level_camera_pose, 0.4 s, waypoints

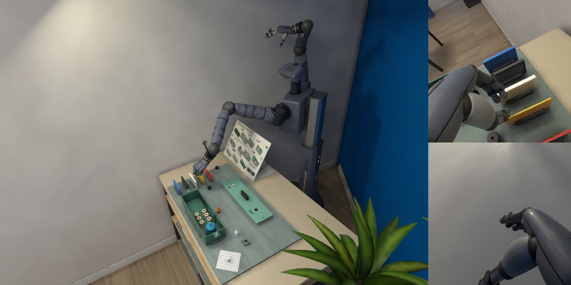R 363 393 1827, -58 73 36, -80 -60 -6, 96, tips 15 -12 123, 21 106 124, 4 106 125, -13 107 122, -28 104 102. L -204 1090 1364, -8 96 27, 89 -6 44, 15, tips 15 -31 124, 24 -61 125, 6 -62 125, -10 -40 66, -21 -39 59. Base. Camera 1219, -5 53 84, 100 10 0
R591598707442573536420440494096t500500500i500500500m500500500r500500500l500500500 L449773591492596527589494544015t500500500i500500500m500500500r500500500l500500500 B500500500

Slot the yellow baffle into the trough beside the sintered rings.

L450779596488591541590492543016i500499500r501500500
